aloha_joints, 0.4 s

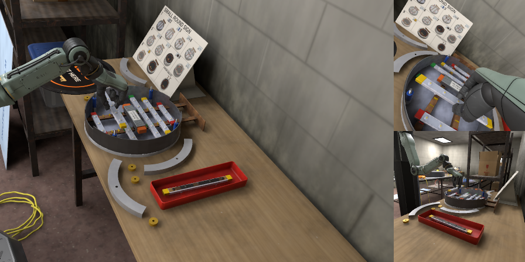R joints -27 12 103 -2 -78 4, 580 272 115, -1 2 -100, 92 39 0, 3, tips 19 42 148, 21 74 150, 9 54 76, -13 52 68. Torso joints 708. Base. Camera 692 -909 908, 14 80 -59, 99 -6 16
[-0.472, 0.208, 1.804, -0.028, -1.370, 0.075, 0.03, 0.019, 0.042, 0.148, 0.021, 0.074, 0.150, 0.009, 0.054, 0.076, -0.013, 0.052, 0.068, 0.708, 0.000, 0.000, 0.000]

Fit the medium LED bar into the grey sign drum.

[-0.471, 0.173, 1.689, -0.028, -1.217, 0.079, 0.00, 0.025, 0.076, 0.133, 0.028, 0.039, 0.134, 0.008, 0.054, 0.076, -0.013, 0.052, 0.068, 0.708, 0.000, 0.000, 0.000]
